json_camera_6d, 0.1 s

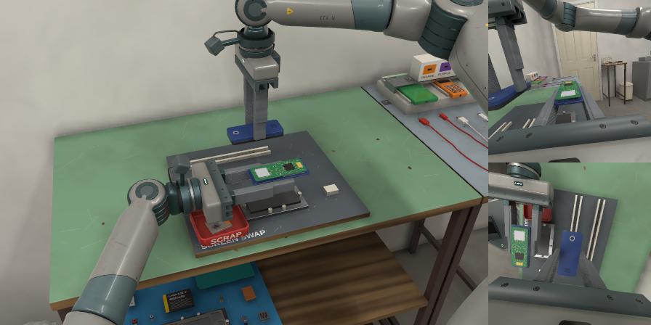R 23 -76 970, 1 80 60, -30 -57 76, 47. L 74 27 900, 96 -19 23, 29 57 -77, 47. Base. Camera 671, -1 -80 -60
{"right": {"position": [0.023, -0.076, 0.970], "rotation": [-0.955, 0.184, -0.231, -0.295, -0.573, 0.764], "gripper": 0.047}, "left": {"position": [0.074, 0.027, 0.900], "rotation": [-0.014, -0.803, -0.595, 0.294, 0.566, -0.770], "gripper": 0.047}, "base": [0.000, 0.000, 0.000]}

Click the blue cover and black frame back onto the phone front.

{"right": {"position": [0.044, -0.054, 0.912], "rotation": [-0.955, 0.185, -0.230, -0.295, -0.564, 0.771], "gripper": 0.037}, "left": {"position": [0.074, 0.027, 0.900], "rotation": [-0.014, -0.803, -0.596, 0.294, 0.566, -0.770], "gripper": 0.037}, "base": [0.000, 0.000, 0.000]}
